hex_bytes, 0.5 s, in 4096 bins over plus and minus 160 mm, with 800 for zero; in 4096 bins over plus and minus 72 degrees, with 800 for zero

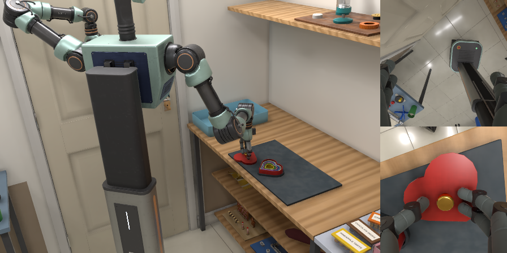R 206 991 1726, 0 100 0, -16 0 99, 39, tips 0 -29 146, 12 27 147, -12 28 146. L -491 528 1877, 0 100 0, 95 0 -32, 126, tips 0 75 145, 12 -74 147, -12 -74 147. Base. Camera 1852, -3 43 90, 100 8 0

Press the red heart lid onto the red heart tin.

8047FD824800800800D3280088F7FF8007797FD80077F7FC800800800800800800000800800800800800800800800800800800800
